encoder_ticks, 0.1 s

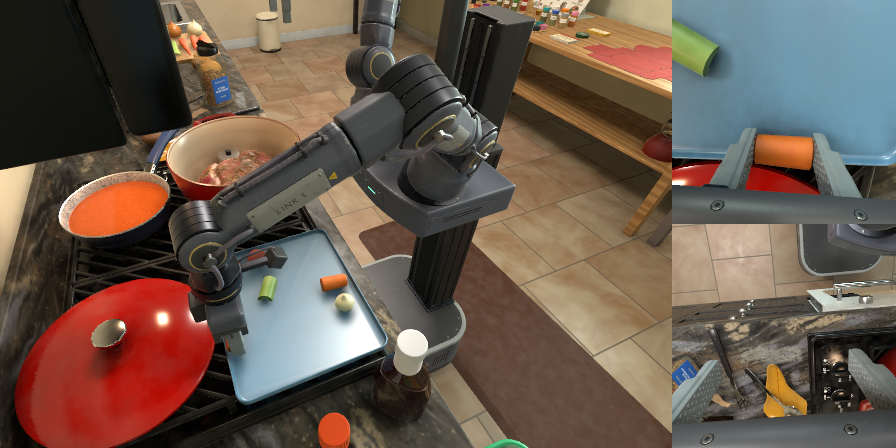R joints -4 -19 -6 98 -22 99 -6, 266 -345 302, 0 0 -100, 0 100 0, 110. L joints 20 48 11 61 -30 69 -5, 594 373 25, 0 0 -100, 5 100 0, 47. Torso joints 588. Base. Camera 575 742 575, -29 -67 -68, -92 40 0
2008,1837,1979,3162,1796,3173,1980,110,2271,2593,2176,2746,1706,2837,1993,47,588,0,0,2048

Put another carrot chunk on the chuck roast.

2008,1837,1978,3161,1796,3173,1979,110,2229,2561,2174,2754,1711,2870,2034,42,588,0,0,2048
